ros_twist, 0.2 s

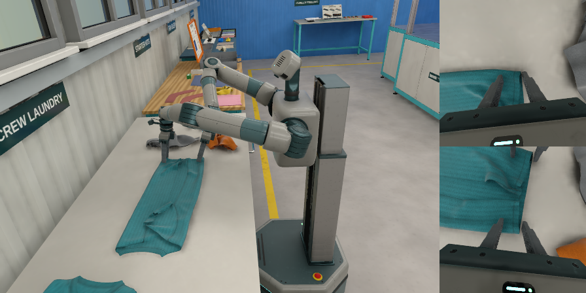R 515 -103 828, 34 3 -94, 1 -100 -3, 48. L 704 -108 828, 17 3 -99, 0 -100 -3, 51. Base. Camera 286 1347 1632, 7 -89 -46, -100 -5 -6

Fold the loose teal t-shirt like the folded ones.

right_twist: {linear: {x: 0.004, y: 0.003, z: -0.001}, angular: {x: -0.01, y: 0.00, z: -0.01}}
right_gripper: {position: 0.051}
left_twist: {linear: {x: 0.002, y: -0.005, z: -0.006}, angular: {x: 0.00, y: 0.00, z: 0.00}}
left_gripper: {position: 0.051}
cmd_vel: {linear: {x: 0.000, y: 0.000}, angular: {z: 0.00}}
